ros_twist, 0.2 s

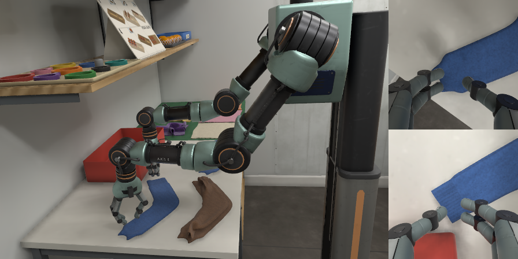R 584 -172 54, -6 4 -100, -4 100 5, 19, tips 0 -18 144, 12 19 145, -12 18 145. L 581 146 54, 10 -9 -99, -81 -59 -3, 27, tips 0 22 145, 12 -21 146, -12 -22 146. Base. Camera 196 963 630, 18 -93 -32, -98 -16 -7

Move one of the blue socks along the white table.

right_twist: {linear: {x: 0.000, y: 0.001, z: -0.032}, angular: {x: -0.04, y: -0.11, z: 0.66}}
right_gripper: {position: 0.020}
right_thumb: {thumb_x: 0.000, thumb_y: -0.009, thumb_z: 0.007}
right_index: {index_x: 0.000, index_y: 0.011, index_z: 0.007}
right_middle: {middle_x: 0.000, middle_y: 0.004, middle_z: 0.006}
left_twist: {linear: {x: 0.000, y: 0.003, z: -0.036}, angular: {x: 0.03, y: 0.18, z: 0.66}}
left_gripper: {position: 0.007}
left_thumb: {thumb_x: 0.000, thumb_y: -0.036, thumb_z: -0.014}
left_index: {index_x: 0.000, index_y: 0.025, index_z: -0.009}
left_middle: {middle_x: 0.000, middle_y: 0.025, middle_z: -0.009}
cmd_vel: {linear: {x: 0.000, y: 0.000}, angular: {z: 0.00}}
